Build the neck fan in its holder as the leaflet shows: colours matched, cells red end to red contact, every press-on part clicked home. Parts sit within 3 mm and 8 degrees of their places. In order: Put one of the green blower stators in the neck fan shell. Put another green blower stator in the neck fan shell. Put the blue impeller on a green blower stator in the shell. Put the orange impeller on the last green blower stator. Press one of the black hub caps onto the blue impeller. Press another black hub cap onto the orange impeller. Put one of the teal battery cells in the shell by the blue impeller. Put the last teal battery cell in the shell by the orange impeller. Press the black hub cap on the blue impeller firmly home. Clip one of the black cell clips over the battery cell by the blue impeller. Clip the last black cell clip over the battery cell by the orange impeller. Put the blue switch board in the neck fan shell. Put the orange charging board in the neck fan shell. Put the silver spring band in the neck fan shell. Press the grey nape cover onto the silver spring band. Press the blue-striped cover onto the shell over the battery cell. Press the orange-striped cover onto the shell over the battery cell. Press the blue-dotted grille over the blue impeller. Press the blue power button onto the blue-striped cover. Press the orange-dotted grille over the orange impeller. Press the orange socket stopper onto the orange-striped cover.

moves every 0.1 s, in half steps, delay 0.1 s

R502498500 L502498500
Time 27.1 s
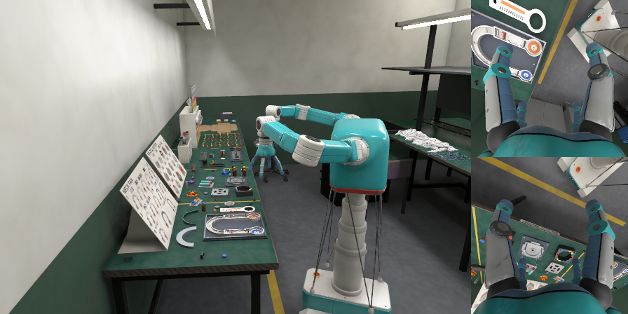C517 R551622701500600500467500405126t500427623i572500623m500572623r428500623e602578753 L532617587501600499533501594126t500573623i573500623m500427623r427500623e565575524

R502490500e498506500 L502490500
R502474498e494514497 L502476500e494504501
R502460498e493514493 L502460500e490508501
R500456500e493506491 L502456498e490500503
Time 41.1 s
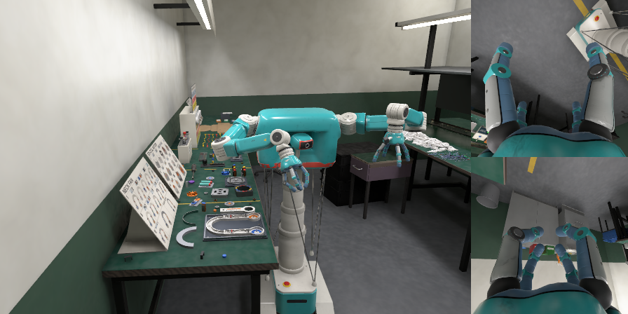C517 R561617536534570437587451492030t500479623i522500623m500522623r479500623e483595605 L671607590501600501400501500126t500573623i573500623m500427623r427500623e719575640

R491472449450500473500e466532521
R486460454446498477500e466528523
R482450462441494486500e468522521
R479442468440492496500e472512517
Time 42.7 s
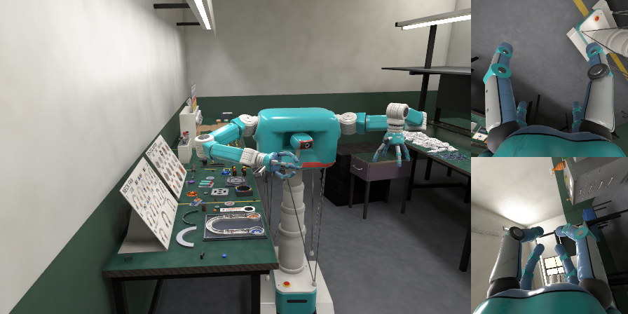C517 R552597530577503436554552566030t500479623i522500623m500522623r479500623e461592618 L671607591501600501400501500126t500573623i573500623m500427623r427500623e719574640

R459572510482486567500e483488512
R443580505485490569500e480488516
R428580501489494571500e480484516
R416576496491498569500e483484514
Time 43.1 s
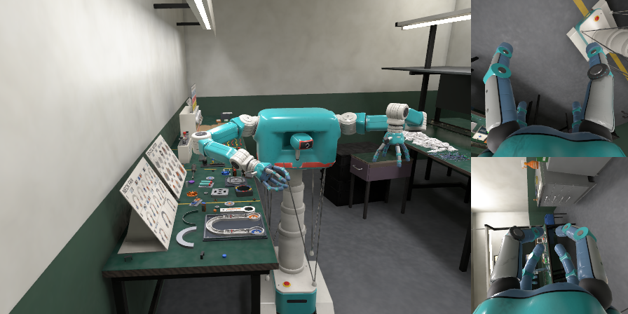C517 R540615531572535440514577562030t500479623i522500623m500522623r479500623e457589621 L671607591501600501400501500126t500573623i573500623m500427623r427500623e719575640

R404570491494502568500e485482513
R394560490496506566500e487484511
R387550489496508564500e487488513
R383540489496512562500e489488511
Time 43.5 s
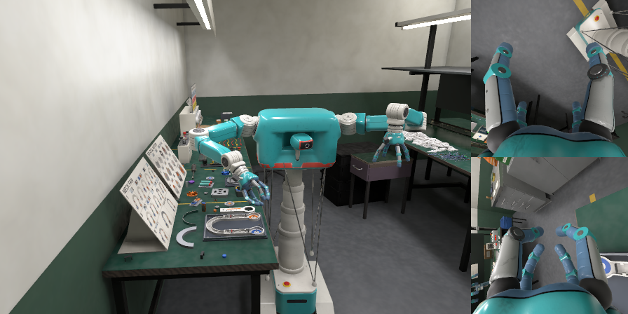C517 R514630529541565436473576560030t500479623i522500623m500522623r479500623e454586624 L671607591501600501400501500126t500573623i573500623m500427623r427500623e719574640

R380530491496514560500e489486511
R382518491497516556500e489488513
R384506493495516552500e489490513
R388498495495516548500
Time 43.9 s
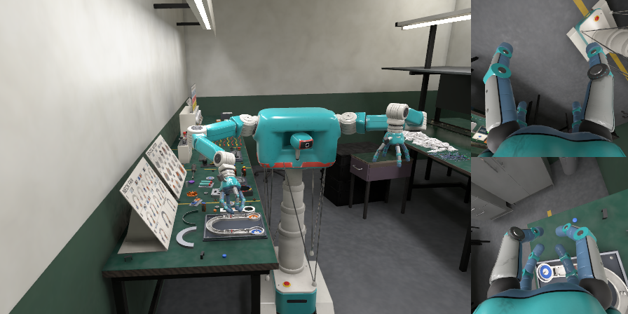C517 R491634527509573432454564562030t500479623i522500623m500522623r479500623e452584627 L671607590501600501400501500126t500573623i573500623m500427623r427500623e719574640

R396492498496516544500
R408484499496516540500
R417480502495516536500
R425478505495516532500
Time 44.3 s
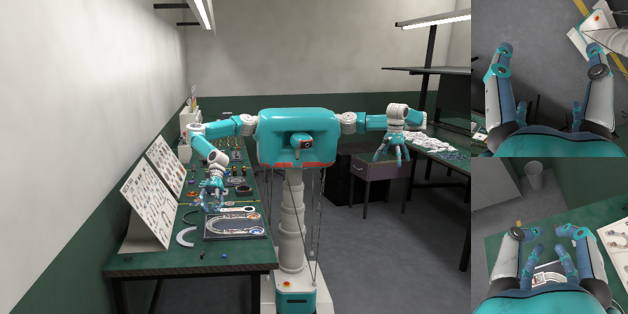C517 R467632527476568431444549567030t500479623i522500623m500522623r479500623e450581629 L671607591501600501400501500126t500573623i573500623m500427623r427500623e719574640

R437478506496512526500
R449480505496510522500
R457482504496510518500
R468486503497508514500
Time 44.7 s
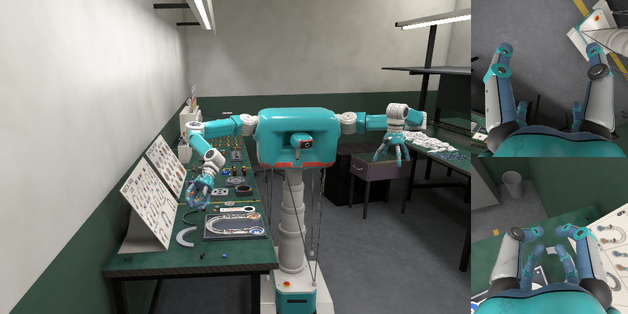C517 R456628527461561431442542570030t500479623i522500623m500522623r479500623e449580630 L671607591501600501400501500126t500573623i573500623m500427623r427500623e719574640

R478488504499504510500
R490492503500502504500
hold
hold
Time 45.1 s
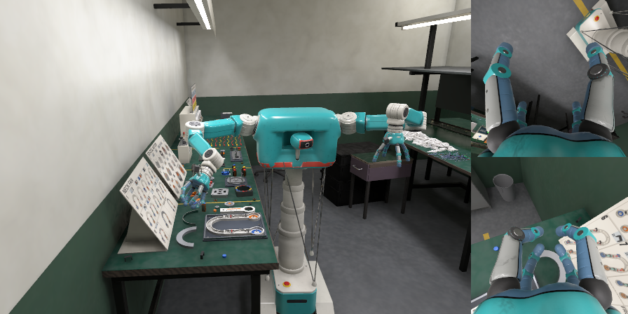C517 R454627528458560432442540571030t500479623i522500623m500522623r479500623e449580631 L671607591501600501400501500126t500573623i573500623m500427623r427500623e719574640

hold
B496500500
B486500501
B474500502
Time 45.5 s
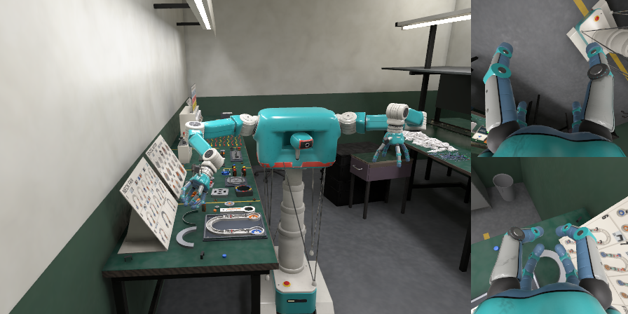C517 R455628529459560432442540571030t500479623i522500623m500522623r479500623e449580633 L672607593501600501400501500126t500573623i573500623m500427623r427500623e719574643

B463500501
B453500502
B444500503
B439500504
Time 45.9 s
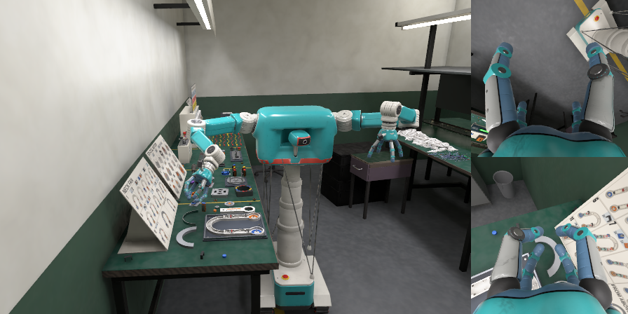C517 R456627551459560431441540570030t500479623i522500623m500522623r479500623e449580652 L672607617501600501400501499126t500573623i573500623m500427623r427500623e719574664

B436500505
B435500506
B437501506
B442501506
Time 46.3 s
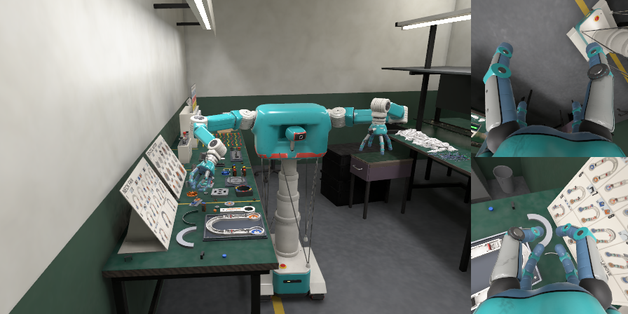C517 R457627575460560431440540569030t500479623i522500623m500522623r479500623e449580677 L672607642501600501400501498126t500573623i573500623m500427623r427500623e719574692

B451501506
B461501506
B472501506
B484501506
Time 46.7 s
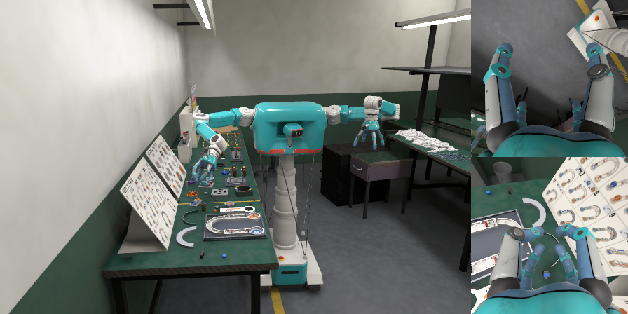C517 R457627591460560430440541569030t500479623i522500623m500522623r479500623e449580694 L672607660501600501400501497126t500573623i573500623m500427623r427500623e719574710

hold
hold
hold
hold
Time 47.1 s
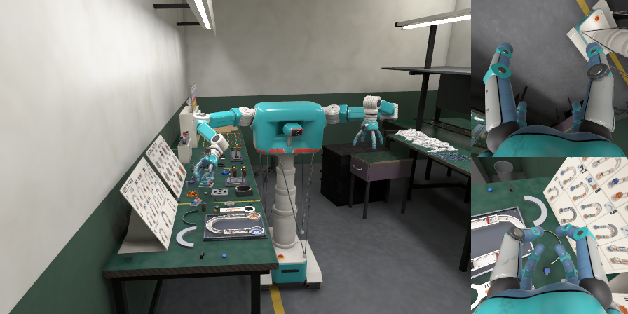C517 R458627591461560430439540569030t500479623i522500623m500522623r479500623e449580694 L673607662501600501400501496126t500573623i573500623m500427623r427500623e719574713

hold
hold
hold
hold
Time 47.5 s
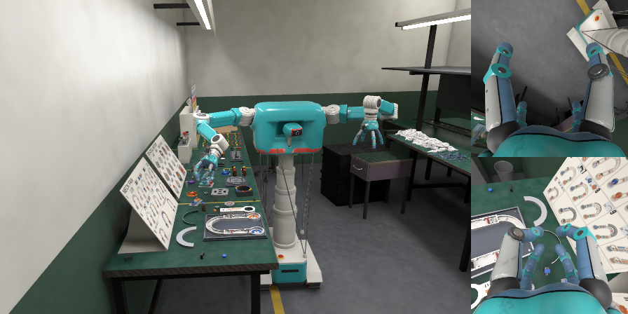C517 R458627591461560430439540569030t500479623i522500623m500522623r479500623e449580694 L673607662501600501400501496126t500573623i573500623m500427623r427500623e719574713

hold
B497500500
B488500500
B477500500
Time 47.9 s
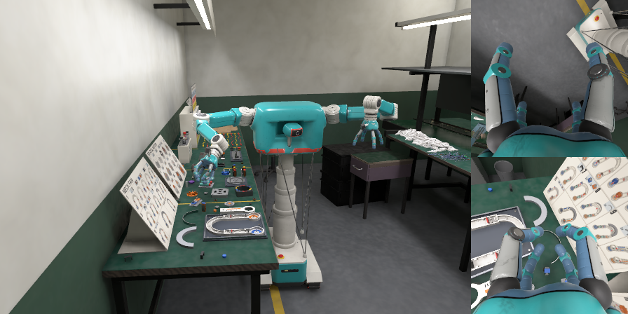C517 R458627593461560431440540569030t500479623i522500623m500522623r479500623e449580697 L673607663501600501400501497126t500573623i573500623m500427623r427500623e719574714

B465499504
B455499507
B446498507
B439498507
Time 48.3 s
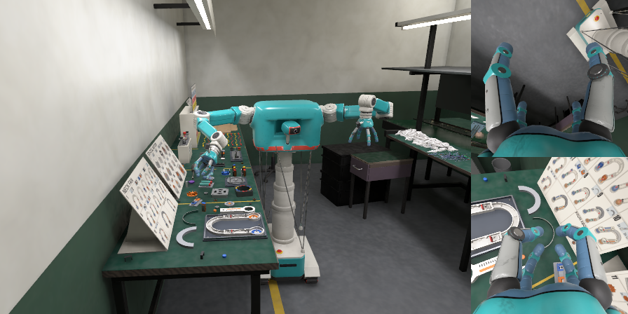C517 R457627612461560430440540569030t500479623i522500623m500522623r479500623e448580716 L672607682501600501400501497126t500573623i573500623m500427623r427500623e718574733

B436498506
B435498505
B437498504
B442499503
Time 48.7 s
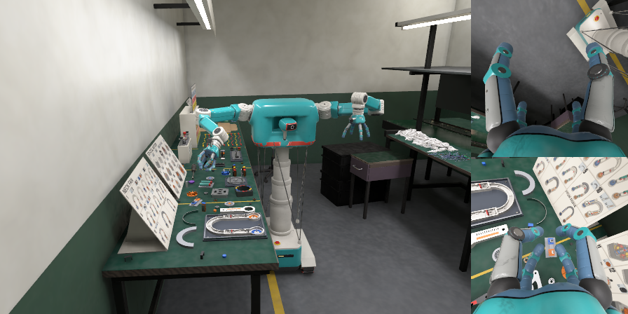C517 R457627639461560430439540568030t500479623i522500623m500522623r479500623e448580742 L672607710501600501400501496126t500573623i573500623m500427623r427500623e718574762

B448499502
B458499502
B469499502
B481499501
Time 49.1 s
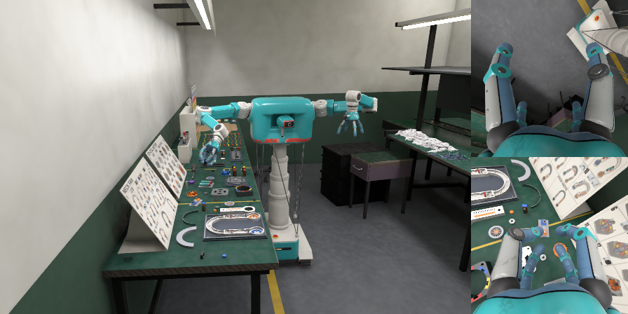C517 R457627657462560430439541568030t500479623i522500623m500522623r479500623e447580759 L672607729501600501400501496126t500573623i573500623m500427623r427500623e717574780

hold
hold
hold
hold
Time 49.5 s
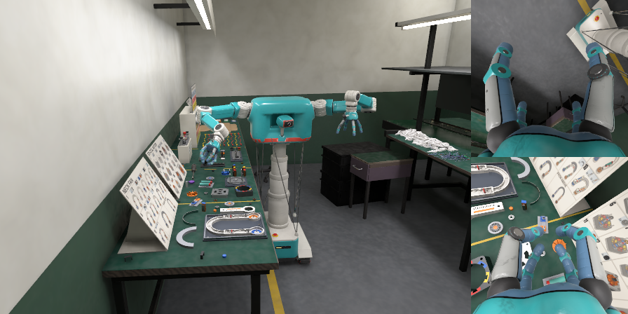C517 R458627658462560430439540568030t500479623i522500623m500522623r479500623e447580761 L672607731501600501400501495126t500573623i573500623m500427623r427500623e717574783

hold
hold
hold
hold
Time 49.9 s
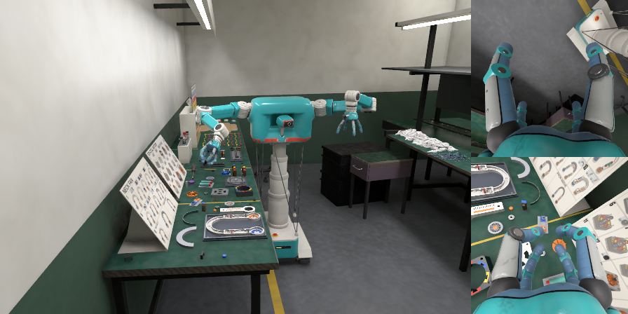C517 R458627658462560430439540568030t500479623i522500623m500522623r479500623e447580761 L672607731501600501400501495126t500573623i573500623m500427623r427500623e717574782

hold
B498500500
B491500500
B479500501
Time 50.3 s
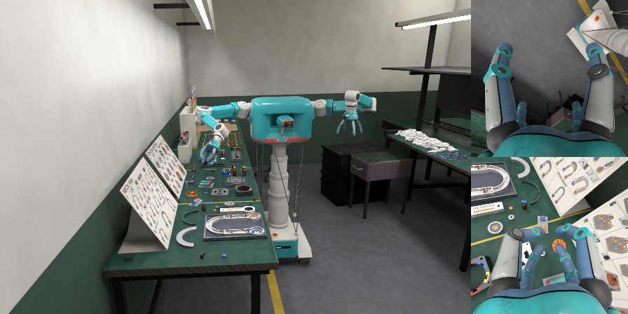C517 R458627659462560430439540568030t500479623i522500623m500522623r479500623e447580762 L672607732501600501400501495126t500573623i573500623m500427623r427500623e717574784

B467500500
B457501498
B448501499
B441501499
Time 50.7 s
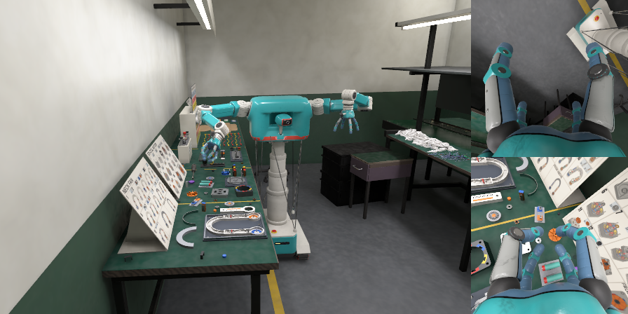C517 R457627680462560430438540568030t500479623i522500623m500522623r479500623e447580780 L671607754501600501400501495126t500573623i573500623m500427623r427500623e716574803

B437501500
B436501501
B437501502
B440500503
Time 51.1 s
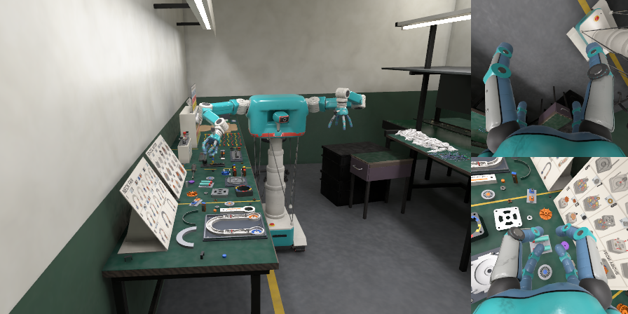C517 R456627707462560430438540568030t500479623i522500623m500522623r479500623e445580807 L669607781501600501400501495126t500573623i573500623m500427623r427500623e715574830

B446500503
B456500504
B466500504
B478500504
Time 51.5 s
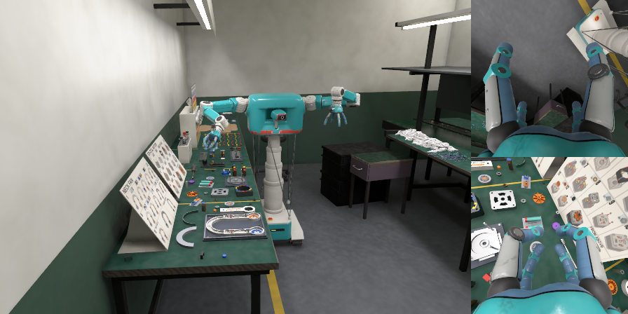C517 R455626724462560429438541567030t500479623i522500623m500522623r479500623e444580826 L669607798501600501400501495126t500573623i573500623m500427623r427500623e714574849

B490500503
hold
hold
hold
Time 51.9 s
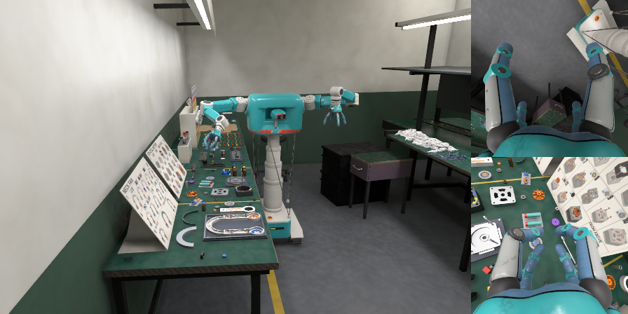C517 R456627725463560429438540567030t500479623i522500623m500522623r479500623e444580828 L669607800501600501400501494126t500573623i573500623m500427623r427500623e714574853

hold
hold
hold
hold
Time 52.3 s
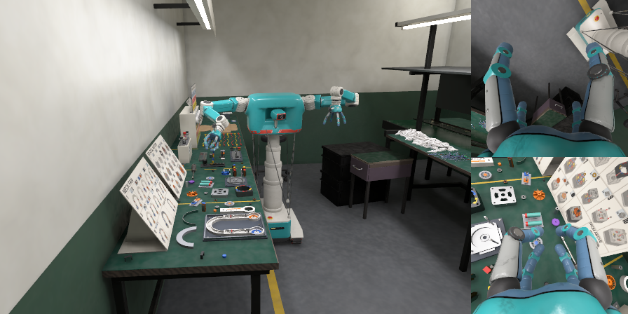C517 R456627725463560429438540567030t500479623i522500623m500522623r479500623e444580827 L669607801501600501400501494126t500573623i573500623m500427623r427500623e714574853

hold
B499500500
B493500500
B483500500
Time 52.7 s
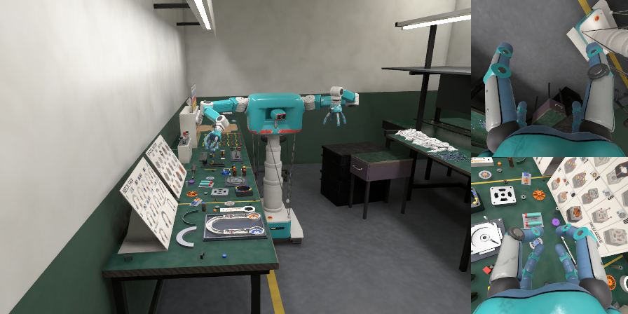C517 R456627726463560429438540567030t500479623i522500623m500522623r479500623e444580829 L669607801501600501400501494126t500573623i573500623m500427623r427500623e714574854

B471500500
B459500500
B450500500
B443500500
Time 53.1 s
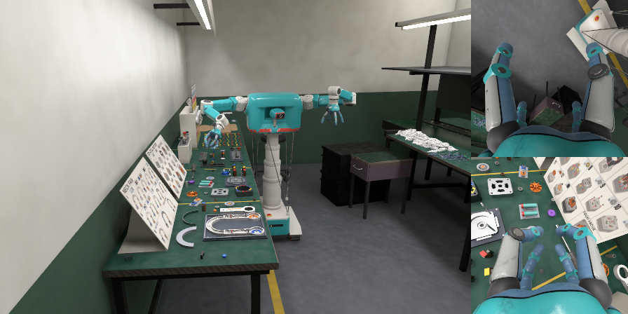C517 R455627743463560429438540567030t500479623i522500623m500522623r479500623e443580845 L668607819501600501400501494126t500573623i573500623m500427623r427500623e713574871

B438500499
B435500499
B436500499
B438500499
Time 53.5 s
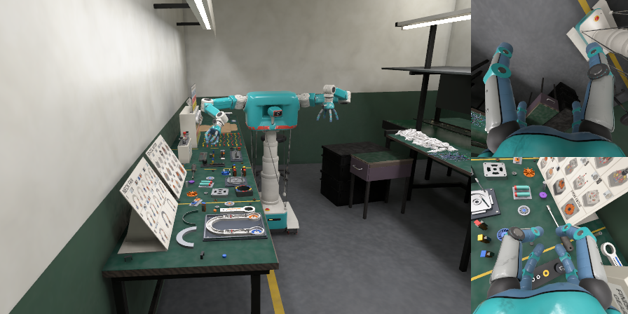C517 R453627770463560429438540567030t500479623i522500623m500522623r479500623e442580872 L666607846501600501400501494126t500573623i573500623m500427623r427500623e711574898

B444500499
B453500499
B464500499
B475500499
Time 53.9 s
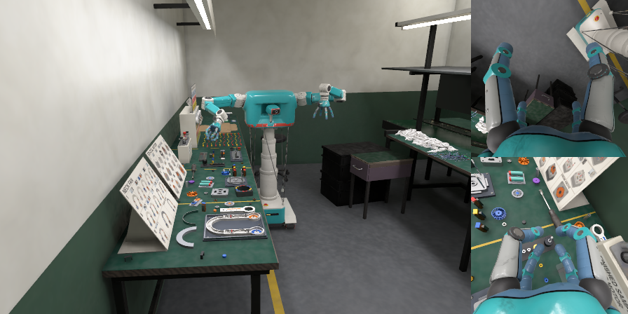C517 R452626791463560429438541567030t500479623i522500623m500522623r479500623e440580892 L665607866501600501400501494126t500573623i573500623m500427623r427500623e710574918

B487500499
hold
hold
hold
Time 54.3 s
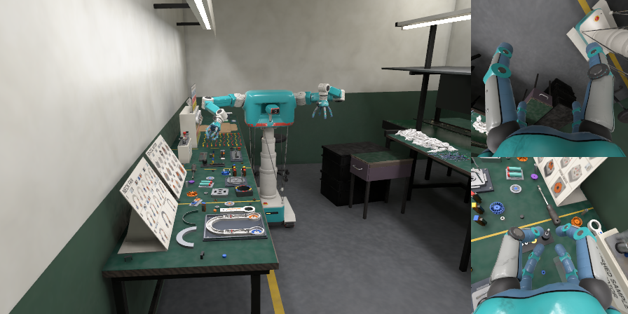C517 R452627793463560429438540567030t500479623i522500623m500522623r479500623e440580896 L665607869501600501400501494126t500573623i573500623m500427623r427500623e710574921

hold
hold
hold
hold
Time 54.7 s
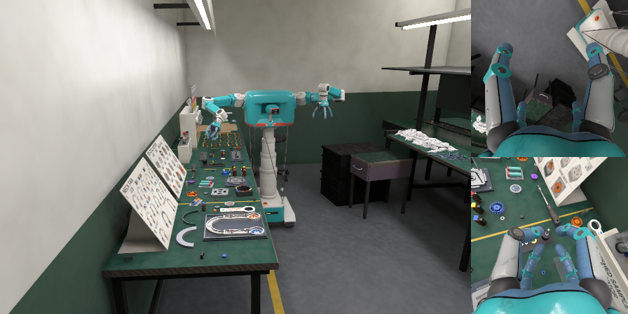C517 R452627793463560429438540567030t500479623i522500623m500522623r479500623e440580896 L665607869501600501400501494126t500573623i573500623m500427623r427500623e710574921

hold
hold
B498500500
B491500500
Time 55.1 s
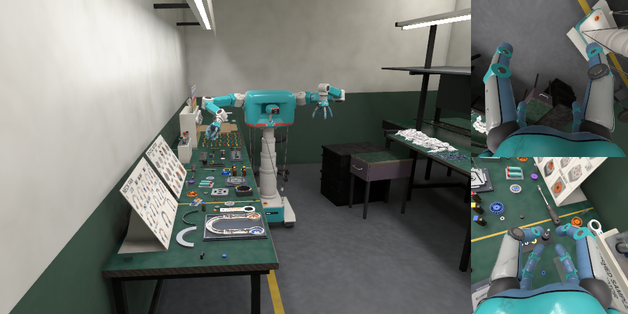C517 R452627793463560429438540567030t500479623i522500623m500522623r479500623e440580896 L665607869501600501400501494126t500573623i573500623m500427623r427500623e710574921

B479500500
B467500501
B457500502
B449499502
